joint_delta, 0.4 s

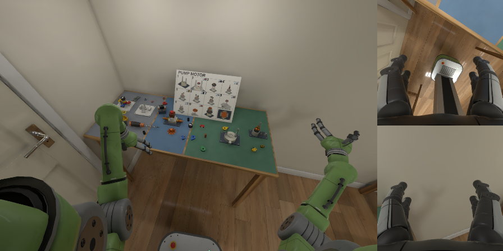R joints 43 0 48 47 80 -25 25, 649 -605 210, 93 -37 -1, -37 -93 -2, 126, tips 18 -74 147, 18 74 147, -18 74 147, -18 -74 147. L joints 20 -35 95 58 71 -158 160, 424 315 146, 5 -2 -100, 35 -93 4, 126, tips 18 74 147, 18 -74 147, -18 -74 147, -18 74 147. Torso joints 727. Base. Camera 110 10 732, 66 10 -74, 15 -99 0

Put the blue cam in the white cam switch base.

R543482509486530356523500t500500500i500500500m500500500r500500500 L500505485511504495504500 T502
